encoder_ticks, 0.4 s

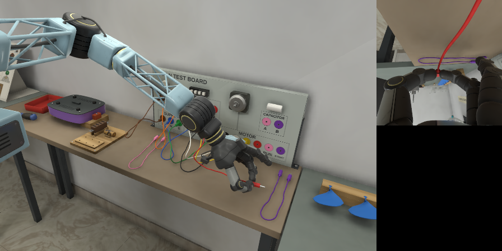R joints -10 91 -66 109 -58 -28 70, 525 -562 69, 5 -67 -74, 99 -9 14, 5, tips 0 -18 158, 30 93 177, 0 10 161, -30 94 177. Torso joints 644. Camera -171 -590 601, 84 29 -45, 34 -94 2
1939,3081,1302,3294,1389,1725,2848,5,0,-18,158,30,93,177,0,10,161,-30,94,177,644

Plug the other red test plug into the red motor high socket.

1924,3174,1217,3343,1599,1489,2610,0,0,-2,148,30,95,177,0,-14,143,-30,95,177,645
